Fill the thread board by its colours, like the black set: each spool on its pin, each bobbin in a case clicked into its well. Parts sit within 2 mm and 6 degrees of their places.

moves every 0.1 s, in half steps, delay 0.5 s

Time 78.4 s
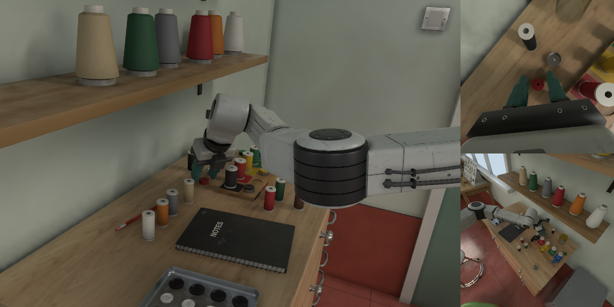C521 R489605473477587544589500546036e538549369

R516476535500494500500
R524470553499490502500
R526476558501488503500
R521486545502490501500
R513494522500494500500
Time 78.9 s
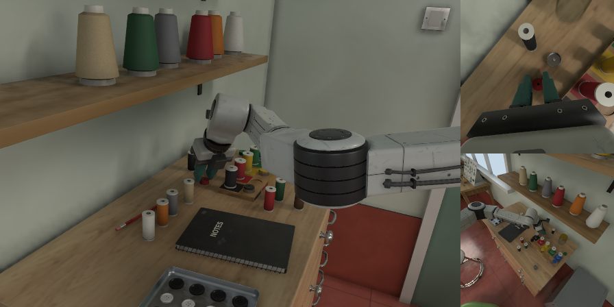C521 R489605473477587544589500546024e538549369

R502498505500498500500
hold
hold
hold
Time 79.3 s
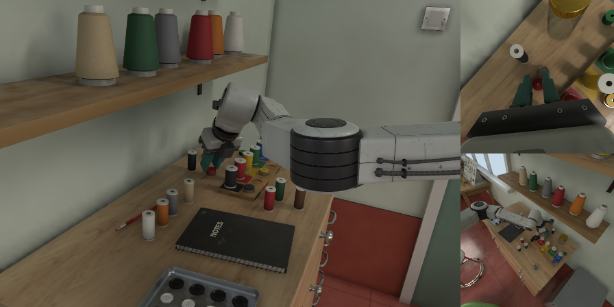C521 R493600482474587543586500552024e537547377

hold
hold
hold
R501498498
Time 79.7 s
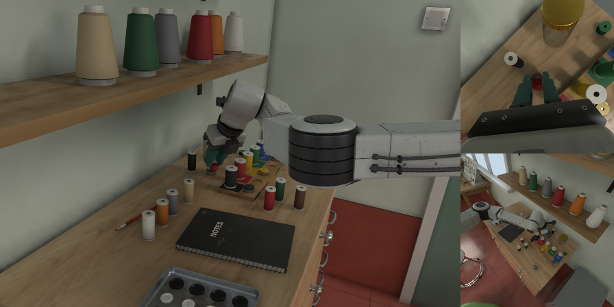C521 R494599485473586542584500554024e537547379

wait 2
R500500500
R499500502
R493504508
R488508514
R490510513
R494508509
R499510504
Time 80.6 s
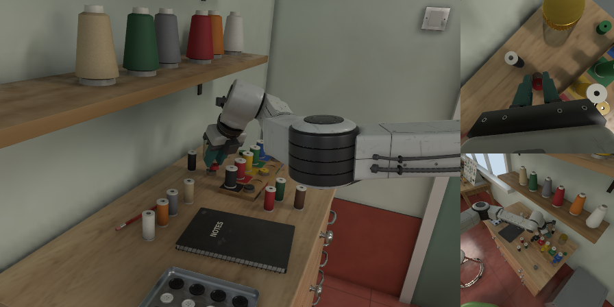C521 R494599485473586542584500554024e537547379

R500512500
hold
hold
hold
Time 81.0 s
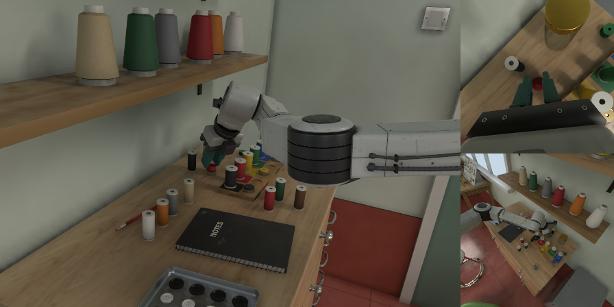C521 R492601487473587542584500554024e537547382

R500500500500500500515
hold
hold
hold
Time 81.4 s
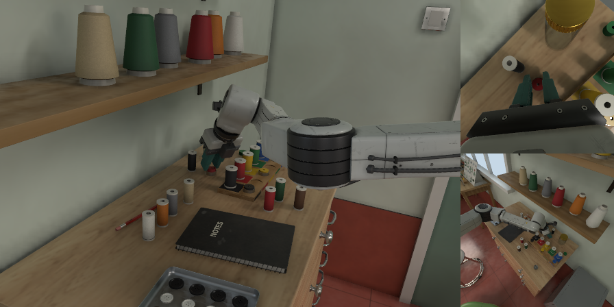C521 R492603487473586542584500554024e537548382

hold
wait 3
R501504498
R504512495
R504514495
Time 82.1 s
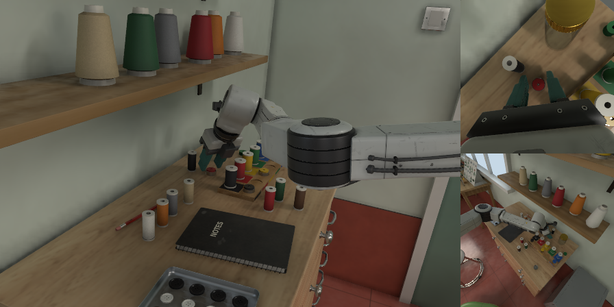C521 R492603487473586542584500554039e537548382

hold
hold
hold
R500498500500500500486
hold
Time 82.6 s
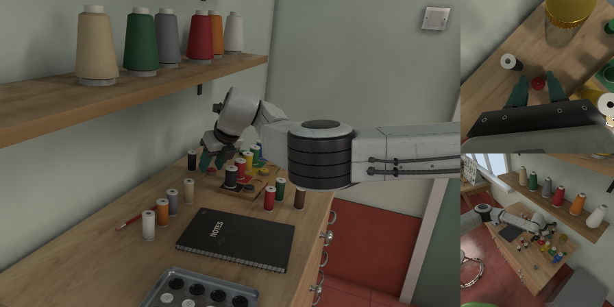C521 R493604487473586542584500554039e537549382

hold
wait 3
R503484493500500500496
R509458478500498500500
R519436463500496500500
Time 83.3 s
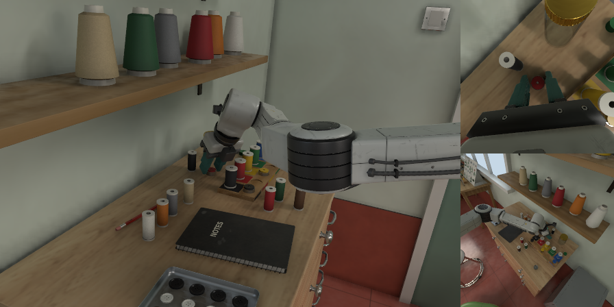C521 R493605487473586542584500554029e538550381

R531428450500492500500
R548434446498490499500
R567448447499488497500
R575472457501488498500
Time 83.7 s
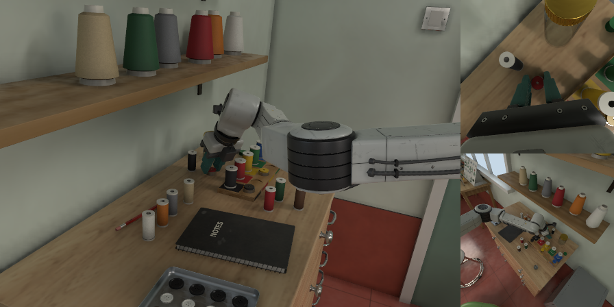C521 R493604486473586542584500554028e537549381

R575494468500490500500
R571518485498492499500e503508488
R562542501498490499500e501522503
R549558513501492498500e500536515
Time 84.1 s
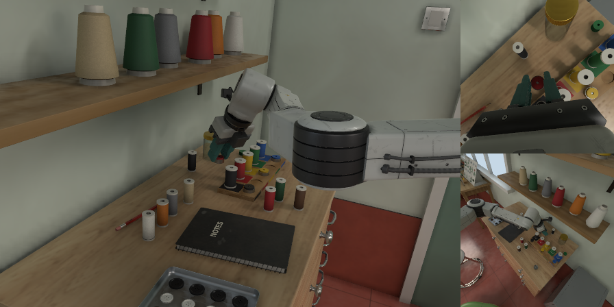C521 R499590477470586541581500558028e537542370

R538562518501494498500
R524546514500496500500
R512522507
hold
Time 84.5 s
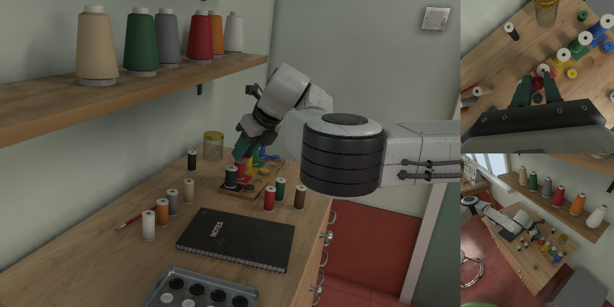C521 R514588470467586538577500564028e538542362

hold
hold
R499504497
R500510496
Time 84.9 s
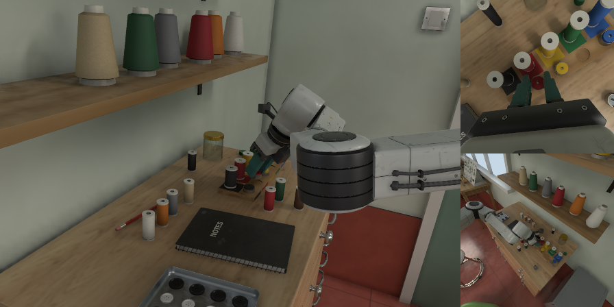C521 R522599473466587537574500568028e538549366

R500514496
R501512498
R500506500
R500504500
hold
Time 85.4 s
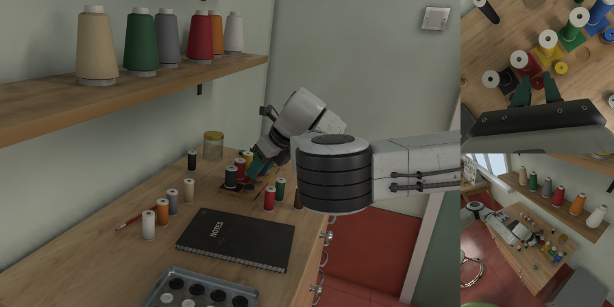C521 R523600473466586537573500568028e539550366

hold
R500504500500500500510
R500504500500500500506
hold
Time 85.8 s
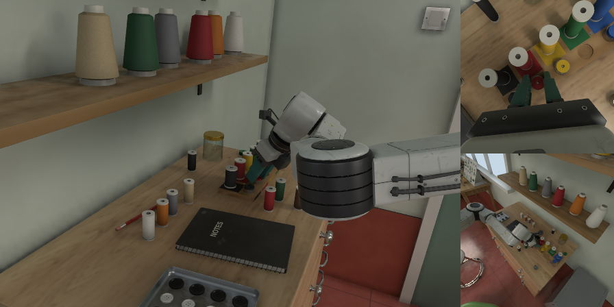C521 R522602473466586537574500568028e539551365

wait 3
R499490502
R496476505
R496472505
hold
R499494502
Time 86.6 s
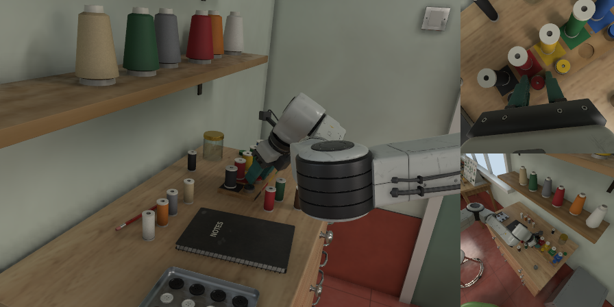C521 R522603473466586537574500568034e539552365

hold
hold
R500500500500500500480
hold
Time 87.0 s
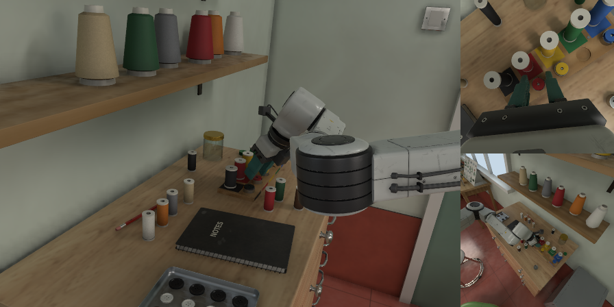C521 R522599473466586537573500568034e538549366

hold
hold
hold
hold
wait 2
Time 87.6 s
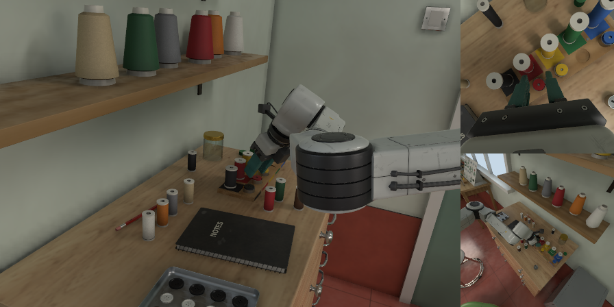C521 R522599473466586537574500568034e538549366

R503500499
R503506499
R500510500
R500508500
R500504500
hold
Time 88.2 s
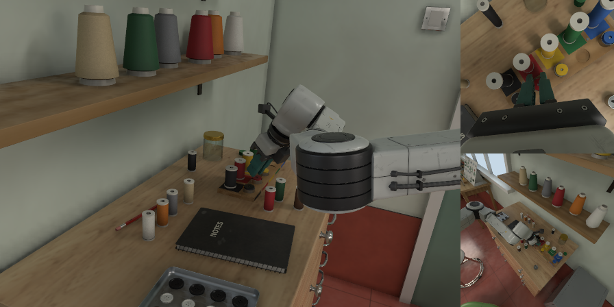C521 R522599473466586537574500568014e538549366

hold
R500516500
R500530500
R500540500
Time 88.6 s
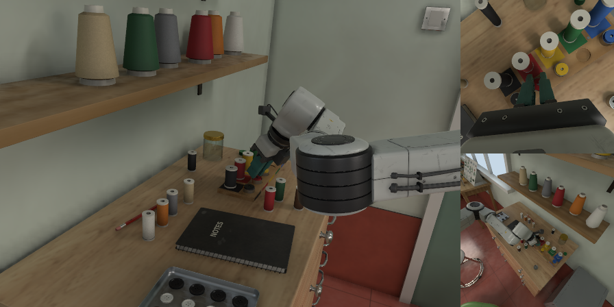C521 R522600473466586537574500568014e539550366

R500546500
R500548500
R500544500
R500526500
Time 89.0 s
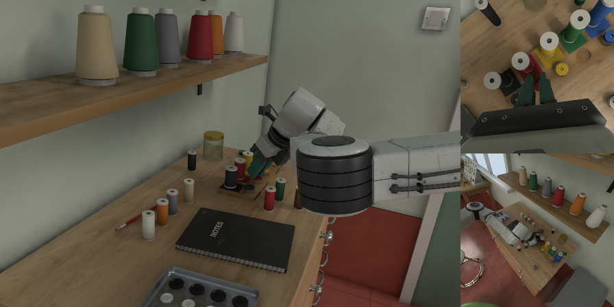C521 R522600473465586538574500568014e539550366

R500508500
R500502500
hold
hold
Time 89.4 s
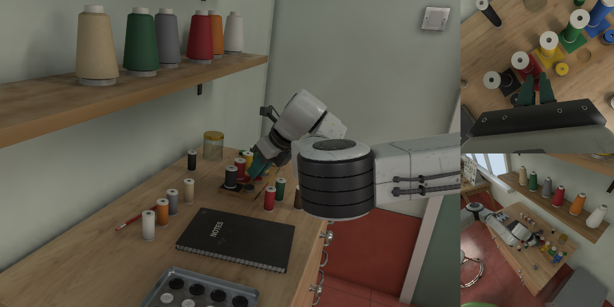C521 R522600473464585539574501568014e539551365

R511482515498500499525
R522462532
R521450554499502497500e490458558
R510452566499504497500
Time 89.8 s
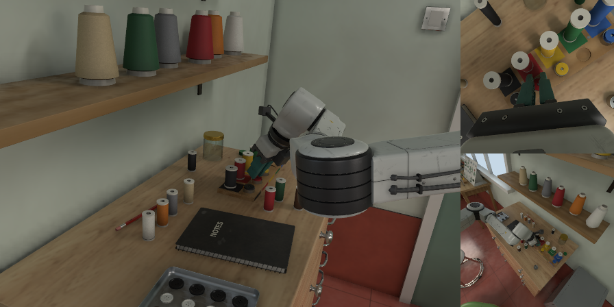C521 R522600473466586537574500568014e539551366

R494458584497504497500
R484470595497504497500
R473486599497504497500
R465498598496506499500
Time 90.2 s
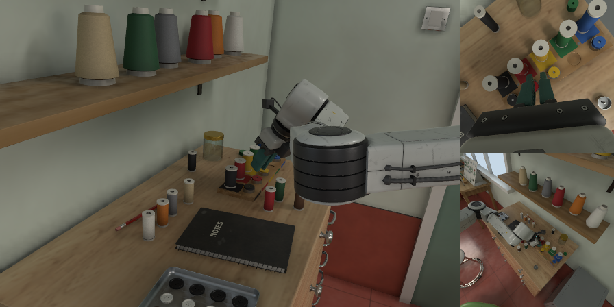C521 R525595478466587536574500568014e538548370

R459514591496506499500
R459528585496504499500
R472542579497504497500
R488550577496504499500
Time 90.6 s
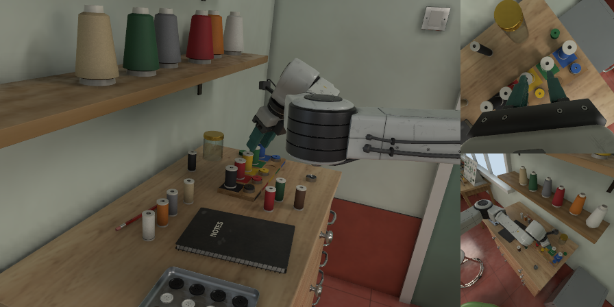C521 R523588496469588536576500566039e537541387

R502550565498504499500
R507542552
R505526530
hold
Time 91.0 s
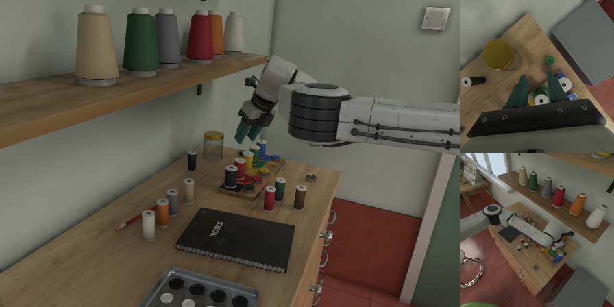C521 R515591514473590534578500563039e541540407

hold
hold
hold
R498510499
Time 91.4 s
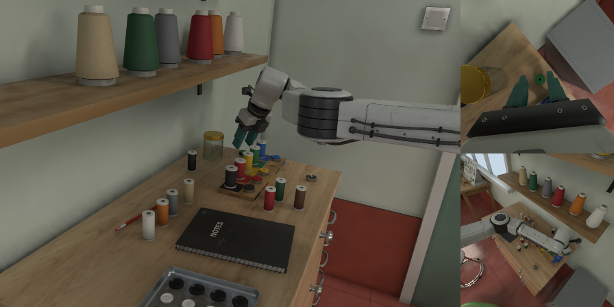C521 R515600527475591533579500561039e548544423

R497520501
R497522501
R500514500
R500506500
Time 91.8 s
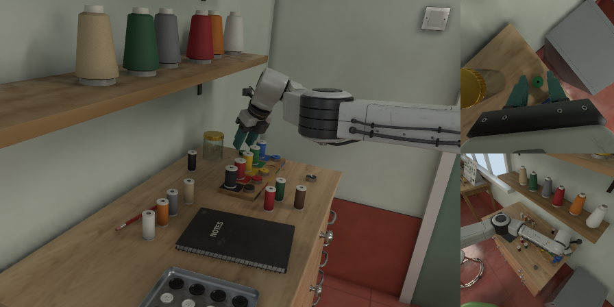C521 R516601528474591533579500561039e549545424

hold
hold
hold
R500500500500500500482
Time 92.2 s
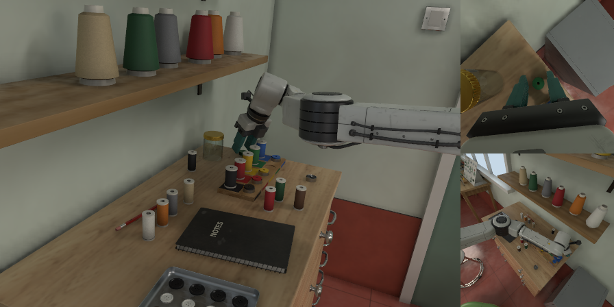C521 R515604528474591533579500561039e549547425

hold
hold
hold
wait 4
R501484492500500500496
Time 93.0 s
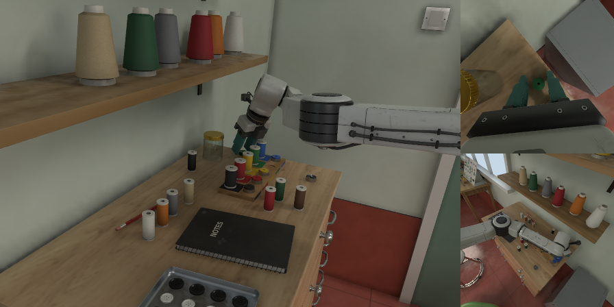C521 R515605528474591533579500561039e549547425

R502458479
R504436463
R510428448
R522434440
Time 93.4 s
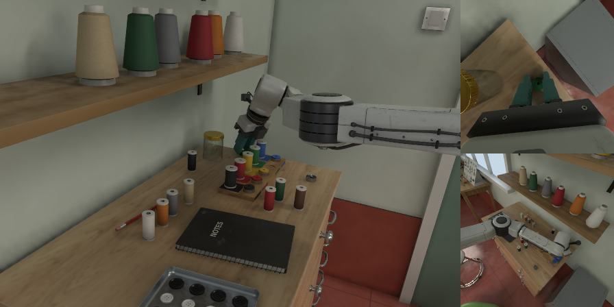C521 R515605528474591533579500561024e549547425

R541452441
R562472443
R579484443
R588496443
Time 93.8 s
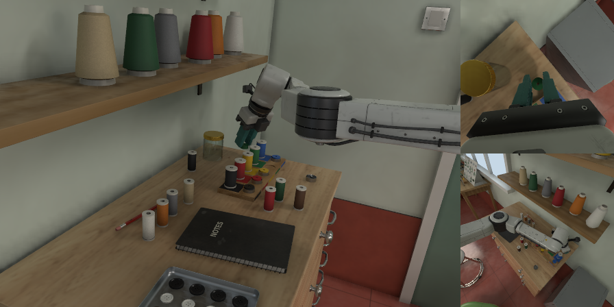C521 R516596523474591534579500561024e546543420

R594508443
R592520442
R590528443
R587536444
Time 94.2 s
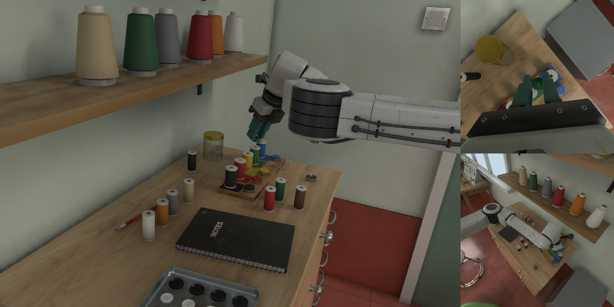C521 R525587510474590534579500561024e540538406

R584540447
R573540452
R561536460
R539526473
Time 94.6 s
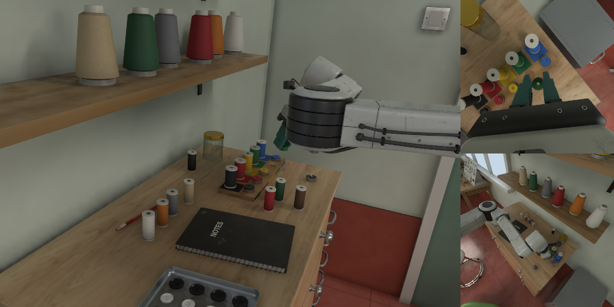C521 R544589498474590534579500561024e538539397

R518512488
hold
hold
R500500500
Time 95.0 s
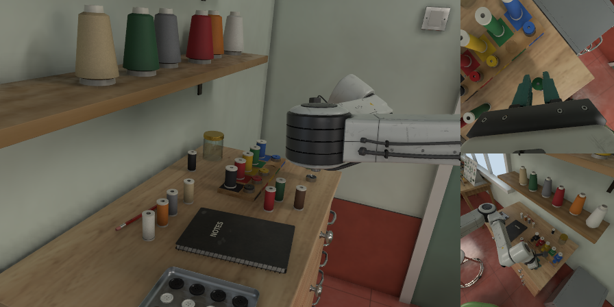C521 R560597488474590534579500561024e538545391

R499500502
R490504509
R483508515
R486510514
R494508509
R499508504
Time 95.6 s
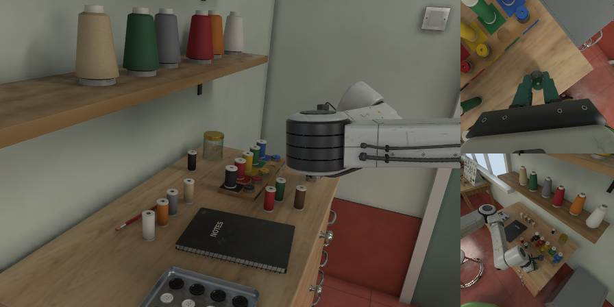C521 R564599485474591533579500561024e538547391

R500510500
R501508498
hold
hold
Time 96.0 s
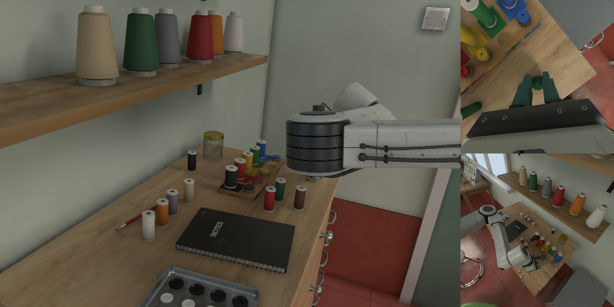C521 R561601487474591533579500561024e538548392

hold
R500500500500500500514
hold
hold
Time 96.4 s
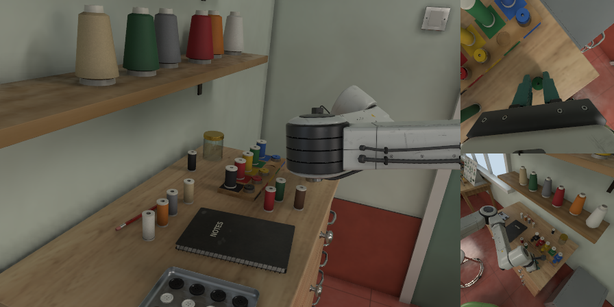C521 R561603488474591533579500561024e538549392

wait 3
R503504499
R503512497
R504512495
R501506496
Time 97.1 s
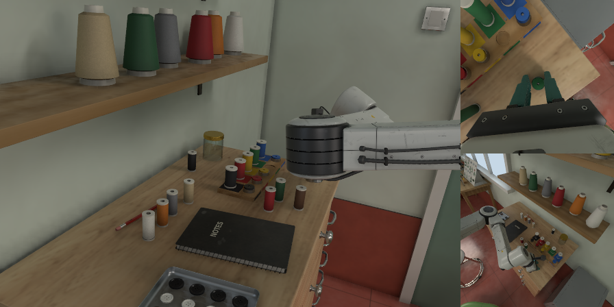C521 R561603488474591533579500561034e538549391

hold
R500500500
hold
R500500500500500500486
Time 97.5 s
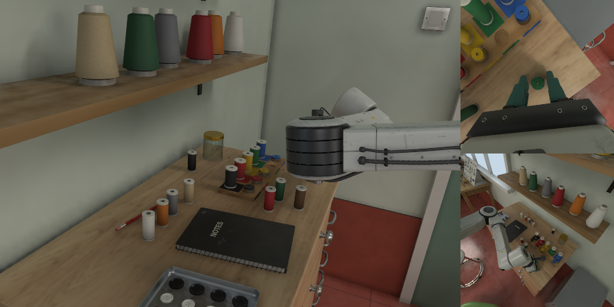C521 R561604487474591533579500561038e538550391

hold
hold
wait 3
R497496501
R482482508
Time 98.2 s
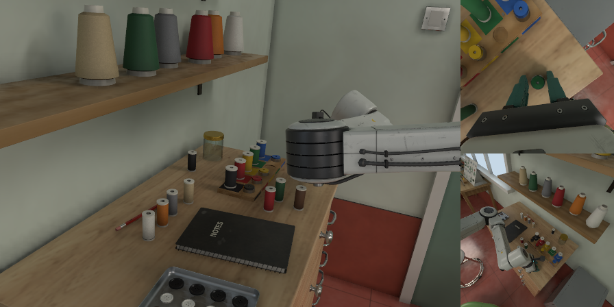C521 R561605487474591533579500561038e538551391

R463466517
R439462527
R425468537
R418484538
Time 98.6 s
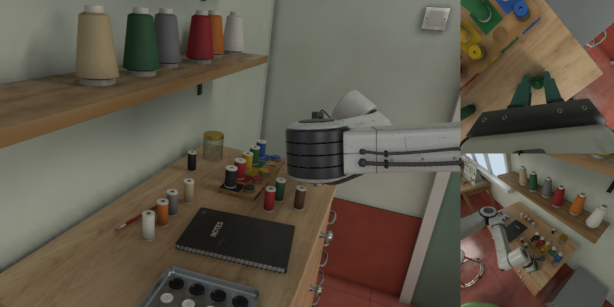C521 R561605487474591533579500561028e538551391

R420500537
R432512531
R447514524
R471510514
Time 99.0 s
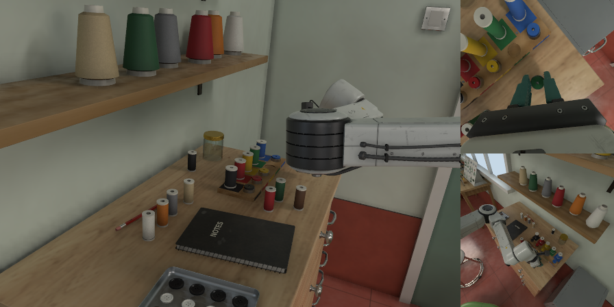C521 R552599491474591533579500561028e538547391

hold
R500500500
hold
hold
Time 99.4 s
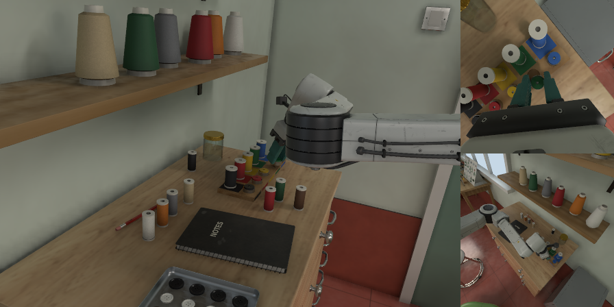C521 R537599498474591533579500561028e538545394

R500504500
R499510497
R499512497
R501510498
R500506500
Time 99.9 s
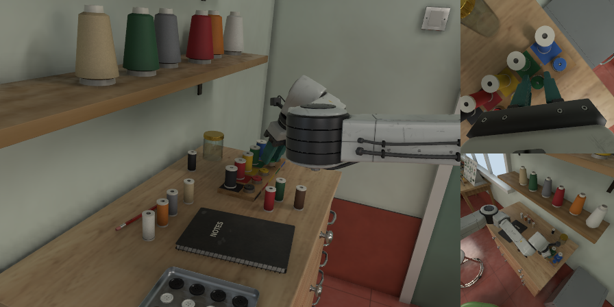C521 R534600500474591533579500561028e538546395

hold
hold
R500504500500500500510
R500504500500500500506
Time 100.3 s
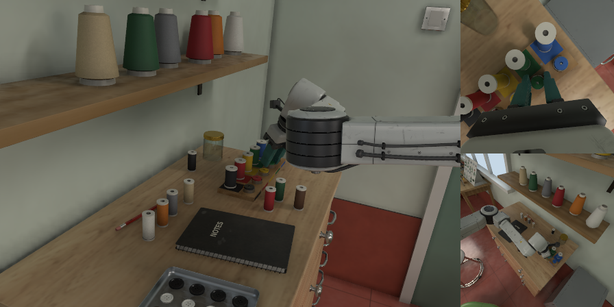C521 R534602499474591533579500561028e538547395

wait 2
R499490502
R495476507
R493472506
R496484505
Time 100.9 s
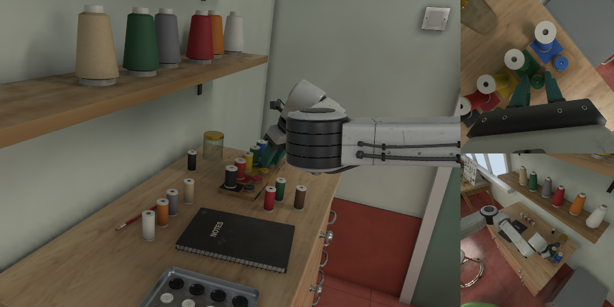C521 R534603499474591534579500561036e538547395

hold
R502500501
hold
R500500500500500500480
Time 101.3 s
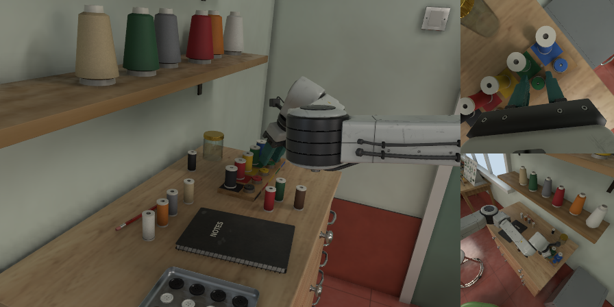C521 R533600500474591534579500561034e538546395

R500500500
hold
hold
hold
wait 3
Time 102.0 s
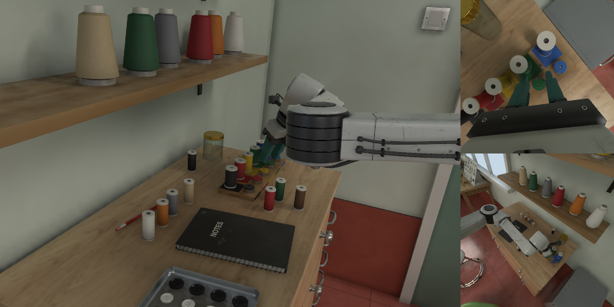C521 R533599500474591534579500561034e538545396

hold
R500504500
R500508500
hold
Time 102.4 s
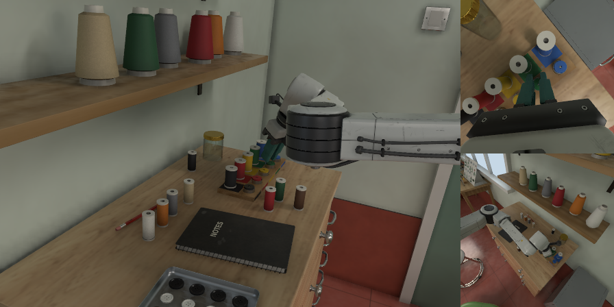C521 R533599500474591534579500561014e538545396

hold
R501516498
R501530498e501508503
R501540498e502514501
R500546500
